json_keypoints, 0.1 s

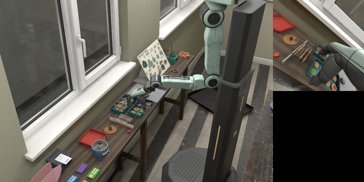R 429 219 90, 0 0 -100, 98 17 0, 91, tips 20 0 149, 31 112 150, 8 110 150, -13 48 80. Camera -584 1530 1321, 51 -66 -55, -79 -61 -1
{"arm": {"points": [428.9, 219.0, 210.0, 374.4, 209.3, 89.9, 484.0, 228.8, 90.1], "thumb": [19.6, 0.4, 149.0], "index": [30.9, 112.2, 150.2], "middle": [8.3, 109.5, 149.9], "ring": [-13.4, 48.2, 80.1]}}

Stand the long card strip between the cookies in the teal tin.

{"arm": {"points": [425.2, 230.5, 208.0, 382.0, 216.5, 87.4, 471.0, 246.0, 88.5], "thumb": [19.6, 10.4, 149.0], "index": [30.8, 102.5, 150.2], "middle": [8.3, 99.0, 149.9], "ring": [-13.5, 48.2, 80.0]}}
